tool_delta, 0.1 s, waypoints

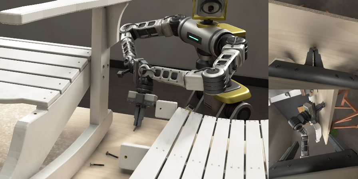R 68 701 1797, 33 0 -94, 0 100 0, 100. L 27 792 1543, -18 86 -47, 94 0 -34, 5. Camera 810, 1 39 92, 100 -2 0

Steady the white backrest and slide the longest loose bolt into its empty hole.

R500500500 L493500468501511493495
